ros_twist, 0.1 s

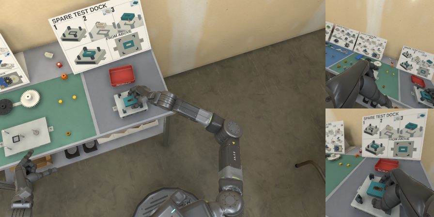R 641 -48 46, 5 66 -75, 100 -7 0, 30, tips 14 15 124, 15 77 125, 6 43 74, -10 40 66, -22 39 59. L 452 343 281, 45 -63 -63, -85 -53 -7, 66, tips 15 8 124, 15 -102 125, 6 -43 74, -10 -40 66, -21 -39 59. Base. Camera 133 8 1304, 31 -13 -94, -39 -92 0

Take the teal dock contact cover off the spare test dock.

right_twist: {linear: {x: 0.000, y: 0.000, z: 0.000}, angular: {x: 0.00, y: 0.00, z: 0.00}}
right_gripper: {position: 0.027}
right_thumb: {thumb_x: 0.000, thumb_y: 0.014, thumb_z: 0.000}
right_index: {index_x: 0.000, index_y: 0.000, index_z: 0.000}
right_middle: {middle_x: 0.000, middle_y: 0.000, middle_z: 0.000}
right_ring: {ring_x: 0.000, ring_y: 0.000, ring_z: 0.000}
right_little: {little_x: 0.000, little_y: 0.000, little_z: 0.000}
left_twist: {linear: {x: 0.000, y: 0.000, z: 0.000}, angular: {x: 0.00, y: 0.00, z: 0.00}}
left_gripper: {position: 0.066}
left_thumb: {thumb_x: 0.000, thumb_y: 0.000, thumb_z: 0.000}
left_index: {index_x: 0.000, index_y: 0.000, index_z: 0.000}
left_middle: {middle_x: 0.000, middle_y: 0.000, middle_z: 0.000}
left_ring: {ring_x: 0.000, ring_y: 0.000, ring_z: 0.000}
left_little: {little_x: 0.000, little_y: 0.000, little_z: 0.000}
cmd_vel: {linear: {x: 0.000, y: 0.000}, angular: {z: 0.00}}
